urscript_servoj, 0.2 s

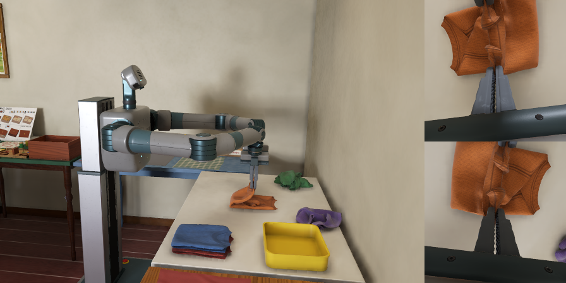R joints 91 22 -90 83 -85 84 -30, 677 -59 898, 0 14 -99, 100 1 0, 4. L joints 87 23 -82 83 90 -89 -30, 678 65 898, 0 -14 -99, -100 0 0, 4. Torso joints 625. Base. Camera 688 -1675 1472, -13 97 -22, 99 13 2
servoj([1.5950, 0.3888, -1.5648, 1.4456, -1.4839, 1.4683, -0.5232]) # right
rq_move(246) # right
servoj([1.5206, 0.3949, -1.4394, 1.4493, 1.5793, -1.5546, -0.5191]) # left
rq_move(248) # left
set_torso([0.625])
set_base([0.000, 0.000, 0.0000])

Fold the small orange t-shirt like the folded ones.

servoj([1.5715, 0.3527, -1.5719, 1.3383, -1.5022, 1.4511, -0.5948]) # right
rq_move(243) # right
servoj([1.5017, 0.3599, -1.4466, 1.3453, 1.5552, -1.5340, -0.5896]) # left
rq_move(255) # left
set_base([0.000, 0.000, -0.0001])
